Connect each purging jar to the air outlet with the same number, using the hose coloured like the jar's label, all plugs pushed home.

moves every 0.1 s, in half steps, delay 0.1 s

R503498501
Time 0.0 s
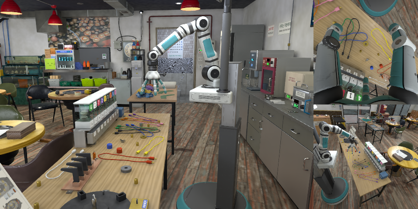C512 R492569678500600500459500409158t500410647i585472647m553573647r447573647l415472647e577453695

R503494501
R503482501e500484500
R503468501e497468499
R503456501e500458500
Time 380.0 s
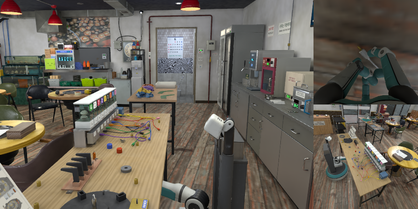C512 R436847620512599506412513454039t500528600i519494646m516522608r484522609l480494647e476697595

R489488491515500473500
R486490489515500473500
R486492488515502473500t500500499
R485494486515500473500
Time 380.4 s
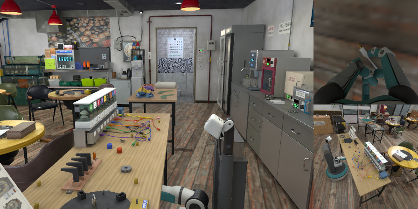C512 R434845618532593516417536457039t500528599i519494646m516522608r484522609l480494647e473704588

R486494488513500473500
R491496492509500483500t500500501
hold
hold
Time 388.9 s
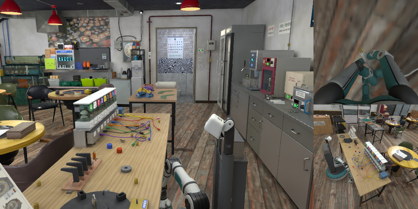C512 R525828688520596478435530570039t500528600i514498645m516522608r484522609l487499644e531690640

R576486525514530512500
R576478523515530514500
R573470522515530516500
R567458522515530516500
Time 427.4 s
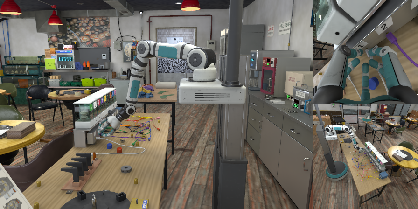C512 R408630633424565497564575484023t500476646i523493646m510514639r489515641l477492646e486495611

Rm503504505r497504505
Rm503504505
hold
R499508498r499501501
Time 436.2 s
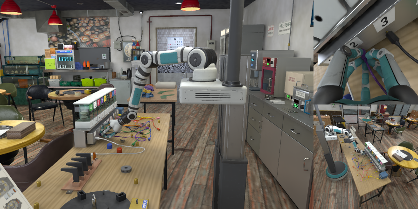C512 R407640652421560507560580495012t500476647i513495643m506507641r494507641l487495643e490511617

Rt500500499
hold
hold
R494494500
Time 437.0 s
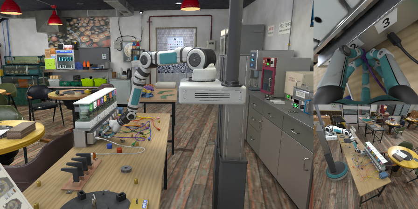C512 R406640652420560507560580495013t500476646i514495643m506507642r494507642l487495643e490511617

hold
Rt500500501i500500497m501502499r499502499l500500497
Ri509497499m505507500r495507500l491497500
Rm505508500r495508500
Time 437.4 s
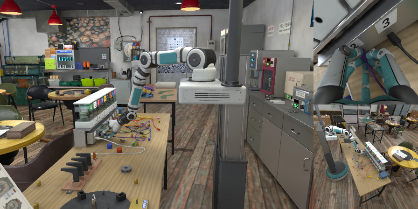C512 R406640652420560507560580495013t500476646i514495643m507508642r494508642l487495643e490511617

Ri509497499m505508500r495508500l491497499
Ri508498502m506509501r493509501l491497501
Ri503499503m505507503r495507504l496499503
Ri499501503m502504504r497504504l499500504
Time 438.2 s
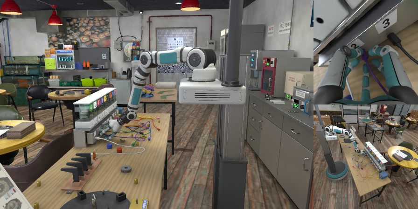C512 R406640652420560507560580495034t500476647i524492646m515520646r485520646l476492646e490511617

hold
R508470498
R514444498
R516438506
R517452516
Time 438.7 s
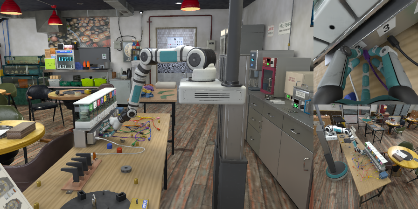C512 R407634652420560507560580495033t500476647i523493646m514520646r486520646l476492647e490505617

R516468545
R517484572
R517500578
R512512567
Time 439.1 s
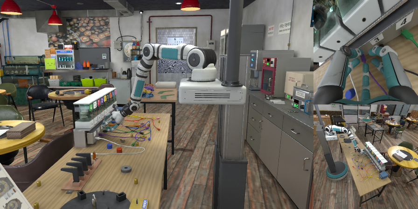C512 R410627661420560507560580495033t500476647i523493646m514520646r486520646l476492647e495500621

R501532539
R491546513
R489550499
R491540498
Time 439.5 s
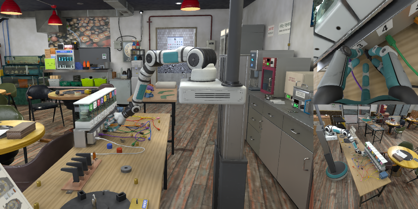C512 R411634671420560506560580495033t500476647i523493646m514520646r486520646l476492647e498511624

R498522499
hold
hold
hold
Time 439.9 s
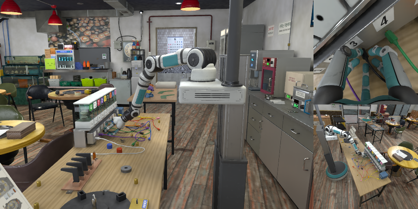C512 R409640671420560507560580495033t500476647i523493646m514520646r486520646l476492647e498518624

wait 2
R499498498
hold
R501496498
hold
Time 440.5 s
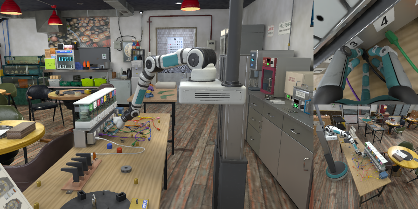C512 R409640671420560507560580495033t500476647i523493646m514520646r486520646l476492647e497518624

hold
R501498498
Ri491503500m495492500r505492500l509503500
Ri485505495m491488495r509487494l515505494
Ri485505493m490487494r510487493l516505493
Ri483505490m490486491r510486491l516505491
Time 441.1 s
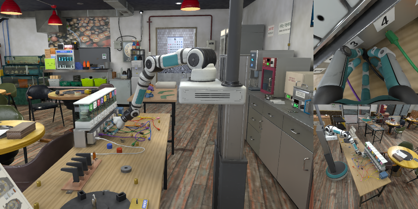C512 R409639671420560507560580495020t500476647i515495645m509512645r491512644l486495644e497518624

Ri483505488m490487490r510488491l515505491
Ri483506488m489487489r511488490l516506490
hold
Rr510491491
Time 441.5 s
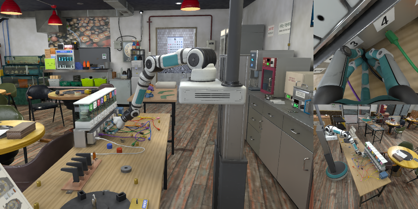C512 R409639671420560507560580495014t500476647i513494644m507508643r493507642l487494644e497518624

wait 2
R494498500
R487500500
R481498499
R477498499
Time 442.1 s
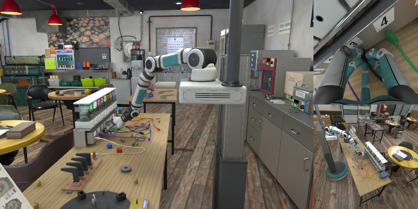C512 R409640672420560507560580495014t500476647i513494643m507508642r493508642l487495643e497518624

R473496500
R468496499
hold
R473494500
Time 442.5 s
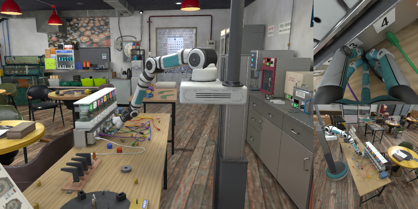C512 R408640672421561507560580494016t500476647i513497642m507510643r493510642l487498642e497520623

hold
hold
R472490496
R469486495
hold
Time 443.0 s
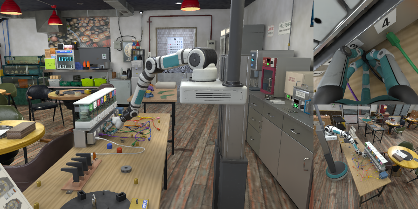C512 R407640672421561507560579494016t500476647i513497642m507510643r493510642l487498643e497520623

hold
hold
R485494498
R493496498
R499496496
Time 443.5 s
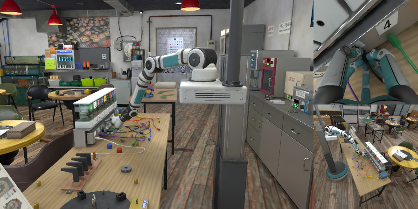C512 R407639672421561507560580495016t500476647i513497642m507510643r493510642l487498643e496519623

R505496496
hold
hold
Ri500500497m500501498r498503498l500500498
Ri509497500m505508500r495508500l491497500
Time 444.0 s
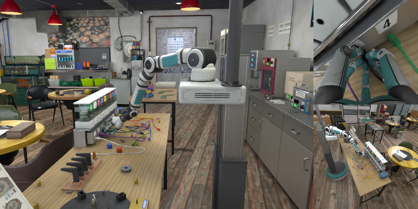C512 R407639671420560507560580495015t500476647i513495643m507509643r493509642l487496643e497519623

Ri509497499
R503496497i509497499m505508499r495507499l491497499
Ri509497501m506509500r493509501l491497501
Ri504499503m504506503r496505503l496498502
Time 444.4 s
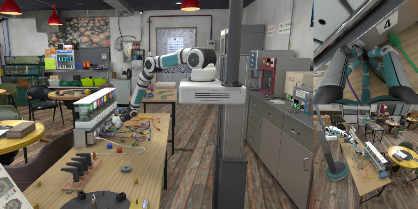C512 R407639671420560507560580495028t500476647i522493641m513517642r488517641l478494642e497518623

Ri499500503m502502504r499502504l499499504
Ri497501503m499499503r501499503
Ri498501502m499498502r501499502
Rm499499501
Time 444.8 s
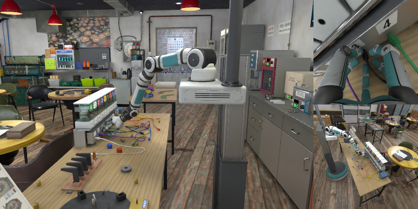C512 R407639671420560507560580495034t500476647i524492645m516521645r485521645l475492646e497518623

Rl501500500
Ri499500501
R505492496
R518464497
R534436496
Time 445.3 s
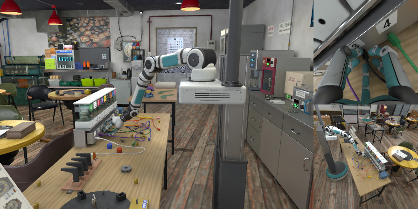C512 R408638671420560507560580495033t500476647i523492647m515520646r485520646l476492646e497514624

R555420494
R571420491
R579426493
R581434492
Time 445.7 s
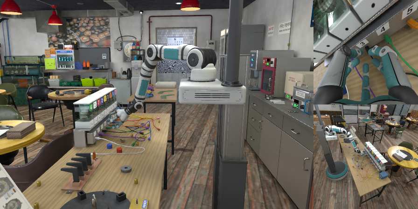C512 R418624670420560507560580495033t500476647i523492647m515520646r485520646l476492646e501498626

R575446492
R560460492
R536478495
hold
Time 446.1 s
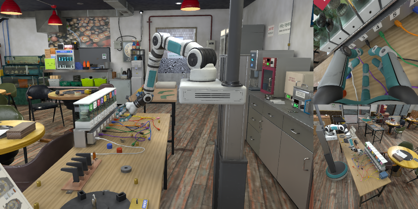C512 R434612669420560507560580495033t500476647i523492647m515520646r485520646l476492646e509483628

R501498498
hold
hold
B501495500
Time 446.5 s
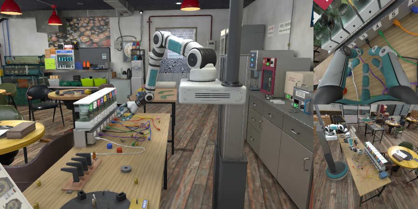C512 R435611669420560507560580495033t500476647i523492647m515520646r485520646l476492646e510482628

B503487500
B505477500
B507467500
B509458500
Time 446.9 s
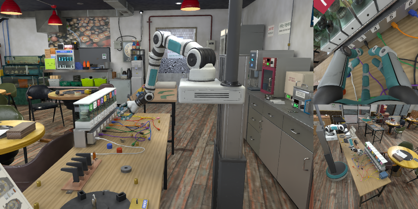C512 R435611675420560507560580495033t500476647i523492647m515520646r485520646l476492646e509482637

B511451500
B512446499
B513441499
B514438500
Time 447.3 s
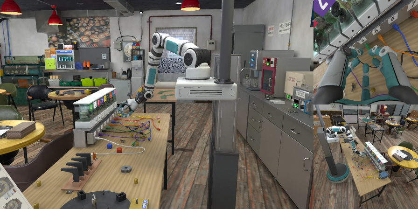C512 R433611695420560507560580495033t500476647i523492647m515520646r485520646l476492646e507482654

B514435500
B514434500
B514435500
B514437500
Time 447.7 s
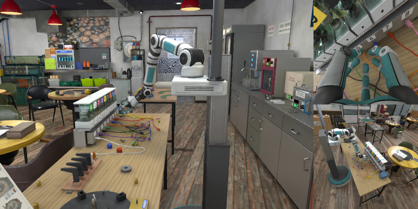C512 R429611728420560507560580495033t500476647i523492647m515520646r485520646l476492646e503482691

B513440499
B512445499
B511452500
B509459500
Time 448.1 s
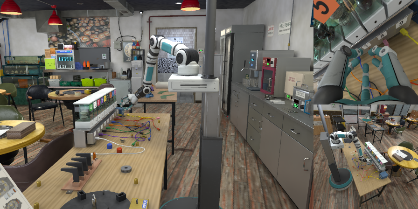C512 R427612755420560507560580495033t500476647i523492647m515520646r485520646l476492646e501482716

B507467500
B505475500
B504484500
hold
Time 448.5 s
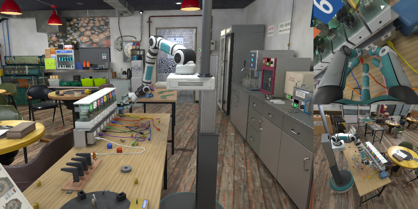C512 R426611768420560507560580495033t500476647i523492647m515520646r485520646l476492646e500481727

hold
hold
hold
hold
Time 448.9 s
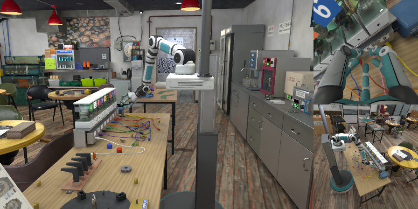C512 R425611768420560507560580495033t500476647i523492647m515520646r485520646l476492646e500482727

hold
hold
hold
hold
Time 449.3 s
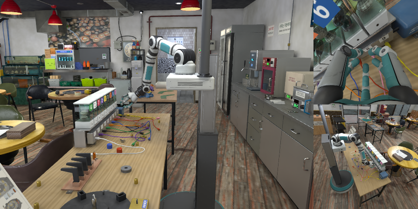C512 R426611769420560507560580495033t500476647i523492647m515520646r485520646l476492646e500482728

R499484477
R496472453
R492474425498500501500
R487482402496500501500
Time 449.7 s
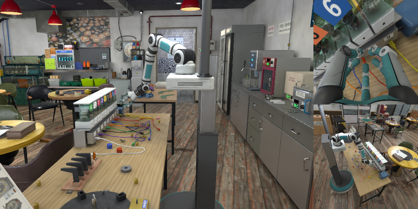C512 R425608762420560507560580495033t500476647i523492647m515520646r485520646l477492646e499478725

R486490391494500500500
R487494389494500500500
R487496389494496502500
R488498391494492502500
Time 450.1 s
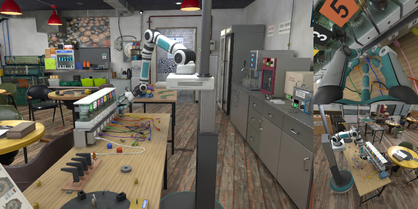C512 R421606736420560504560580491033t500476647i523492647m515520646r485520646l477492646e490470714

R487500393494486500500
R486502391494482500500
R488508391494480500500
R489512395492480500500
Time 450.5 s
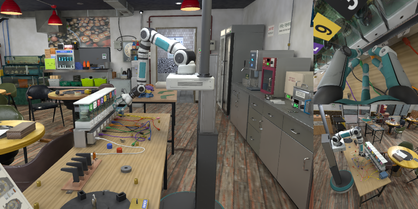C512 R418607711421560492561579495033t500476647i523492647m515520646r485520646l477492646e483469705

R488524405
R488536420494500502500
R490558438496510501500
R489578457498518501500
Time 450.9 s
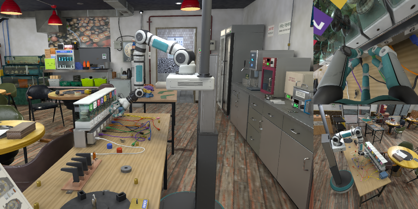C512 R415614695421559487561579494033t500476647i523492647m515520646r485520646l477492646e476474699

R491580476498522501500
R495568489500520500500
R499538496500512500500
R502510499
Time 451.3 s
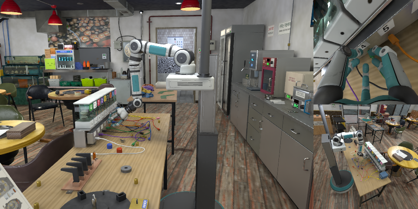C512 R413630690420560498559579484033t500476647i523492647m515520646r485520646l477492646e466491691

hold
R501498502
R501502502
R497518503
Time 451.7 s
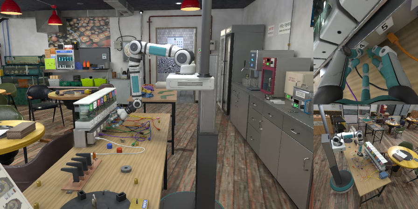C512 R413631690420559498559579484033t500476647i523492647m515520646r485520646l477492646e466492691

R491534505
R490540503
R494534502
R498518501500502500500
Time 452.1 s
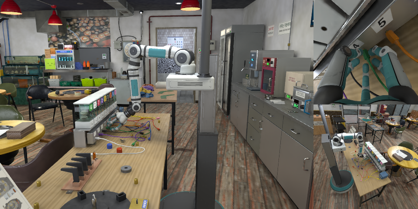C512 R411639691420559498559579484033t500476647i523492647m515520646r485520646l477492646e464500691

hold
R502498499
hold
R502498501
hold
R503498503
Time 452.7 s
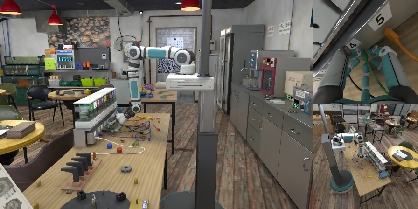C512 R411640691420560499559579484033t500476647i523492647m515520646r485520646l477492646e464500691

hold
hold
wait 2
R503498497500498500500
hold
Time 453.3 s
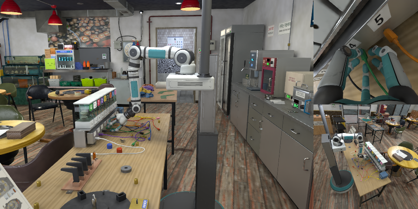C512 R411640691420560499559579484033t500476647i523492647m515520646r485520646l477492646e464500691

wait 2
Ri491503500m494493500r505492500l509503500
Ri485505494m491488495r509488495l514505495
Ri484505492m490487493r509487494l515505494
Ri483506490m490486491r510487492l516505491
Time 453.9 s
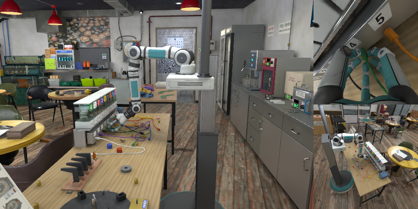C512 R411640691420560498559579484020t500476647i514495645m509512645r491512644l485495645e464500691

Ri483506488m491488492r509488492l516505490
Ri483506488m491488491r510488491l516505489
Rm490489491
Rr510491492
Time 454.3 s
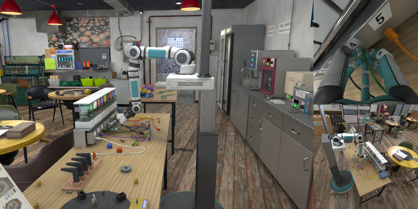C512 R411640691420560498559579484013t500476647i513495644m506506642r493507642l487495644e464500691

Rl516506490
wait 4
R500500500
hold
R499498498
hold
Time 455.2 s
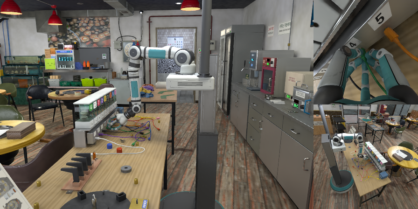C512 R411640691420560498559579484012t500476647i513494644m506506642r493507642l486494644e464501691

hold
R494500500
R490500501
R484498501
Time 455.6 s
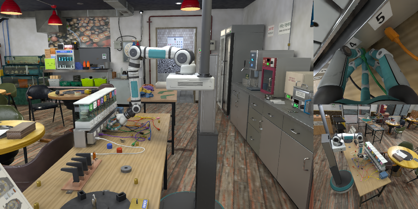C512 R411640691420560498559579484012t500476647i513495644m506506642r493507642l487495644e464501691

R480498502
R476498503
R472498504
R468498505t500500499
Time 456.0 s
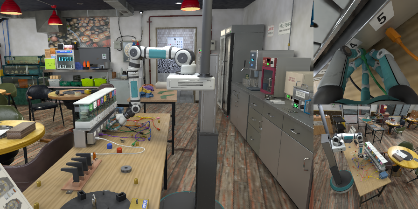C512 R410640691420560498560579484013t500476647i512496643m505507642r493508642l486496643e464501690

R466496504t500500498
R471498502t500500499
Rt500499500
hold
hold
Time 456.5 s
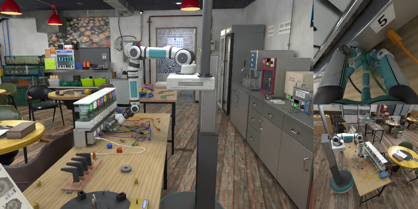C512 R408640691420560498560578484014t500475646i513497642m506508642r494509642l487497643e464501690

R482496501
R490496501
R496496501
R502496499
R502496499
